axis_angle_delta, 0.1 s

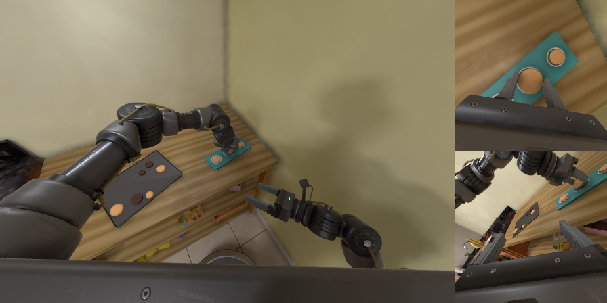R 353 -90 156, 48 86 -17, 66 -48 -57, 110. L 645 6 47, 41 -10 -91, -23 -97 0, 50. Base. Camera 127 1 648, 64 1 -77, 2 -100 0

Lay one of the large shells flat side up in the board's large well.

right position: 0.0 0.0 0.0
left position: 0.0 0.1 -0.2; rotation: -0.54 -0.75 0.39 0.3; gripper: 5.0
